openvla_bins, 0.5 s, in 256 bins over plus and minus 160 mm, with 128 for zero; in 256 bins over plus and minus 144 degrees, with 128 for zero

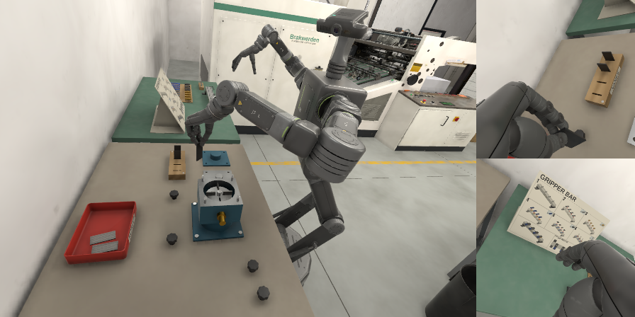R 35 -488 1268, -13 83 54, -99 -12 -5, 96, tips 15 -12 123, 21 106 124, 4 106 125, -13 107 122, -28 104 102. L -128 -57 768, -15 83 54, 88 36 -31, 0, tips 15 -39 124, 24 -53 126, 7 -54 125, -10 -43 56, -22 -42 51. Base. Camera 641, 13 -83 -54

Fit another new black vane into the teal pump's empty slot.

129 128 127 128 128 128 255 128 128 128 128 128 128 128 128 128 128 128 128 128 128 128 186 184 59 133 102 113 0 128 128 128 128 128 128 128 128 128 128 128 128 128 128 128 128 128 128
